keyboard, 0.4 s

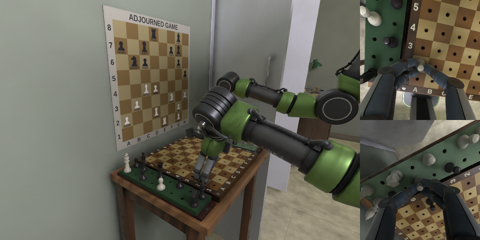R 167 303 810, 8 99 -8, 53 -11 -84, 4, tips 0 -11 145, 12 10 146, -12 10 146. L 71 309 492, -18 97 14, 54 -2 84, 9, tips 0 15 145, 12 -14 147, -12 -9 144. Base. Camera 327, 0 28 96, 100 0 0

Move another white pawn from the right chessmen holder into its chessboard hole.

R> d4 r27 s24 x4 thumb 0 5 -2 index 0 -4 -1 middle 0 -4 -1 L> a11 r37 s4 k2 q3 l1 z10 thumb 0 1 0 middle 0 -2 0
